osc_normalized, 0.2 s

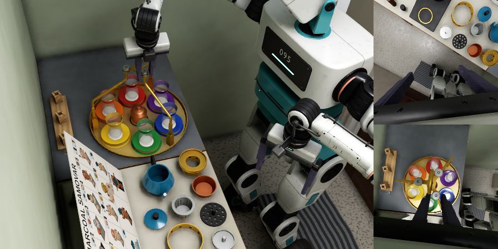R 448 -285 273, -7 -22 -97, -97 25 1, 28. L 300 241 258, 0 0 -100, 43 -90 0, 128. Base. Camera 957 722 1352, -36 -53 -76, -86 51 5

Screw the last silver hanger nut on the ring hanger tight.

[-0.026, 0.002, 0.000, 0.003, -0.011, 0.706, 0.43, 0.000, 0.000, 0.000, 0.000, 0.000, 0.000, -1.00, 0.000, 0.000, 0.000]
